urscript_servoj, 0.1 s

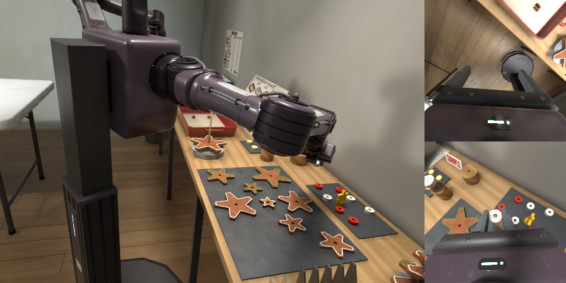R joints 97 98 -109 114 -33 -6 -93, 517 -417 141, 69 15 -70, 21 -98 1, 28. L joints -2 129 2 117 -70 34 127, 384 402 255, 0 0 -100, 5 -100 0, 110. Torso joints 767. Base. Camera -368 -758 555, 66 64 -40, 72 -68 10
servoj([1.6893, 1.7172, -1.9059, 1.9867, -0.5822, -0.1127, -1.6169]) # right
rq_move(190) # right
servoj([-0.0286, 2.2502, 0.0366, 2.0335, -1.2253, 0.5948, 2.2099]) # left
rq_move(0) # left
set_torso([0.767])
set_base([0.000, 0.000, 0.0000])

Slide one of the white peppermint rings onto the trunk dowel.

servoj([1.6836, 1.7105, -1.8540, 2.0825, -0.6314, -0.0903, -1.6192]) # right
rq_move(199) # right
set_base([0.000, 0.000, -0.0002])
